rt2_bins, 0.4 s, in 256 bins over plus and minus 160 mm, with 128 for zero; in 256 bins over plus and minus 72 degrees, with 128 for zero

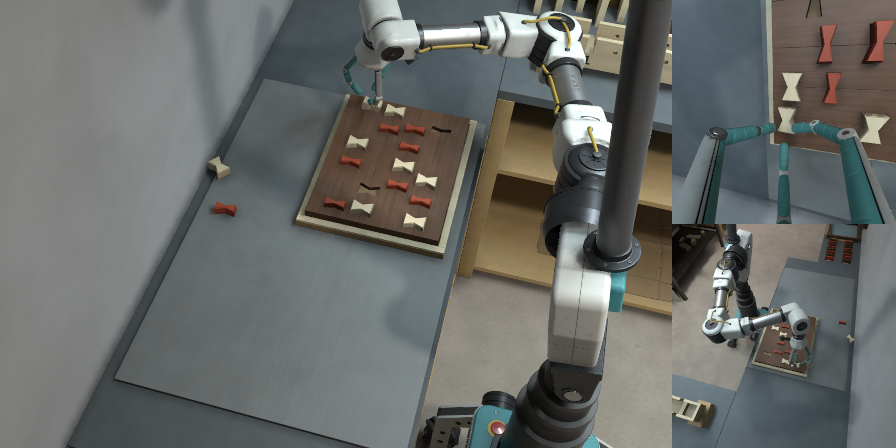R 556 -551 893, 10 -24 -97, 49 86 -16, 28, tips 0 -21 200, 17 10 199, -18 10 199. Base. Camera 253 930 2259, 15 -61 -78, -96 -27 2

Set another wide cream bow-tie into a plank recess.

0 127 128 135 135 128 128 203 128 128 128 128 128 128 128 128 128 128 128 128
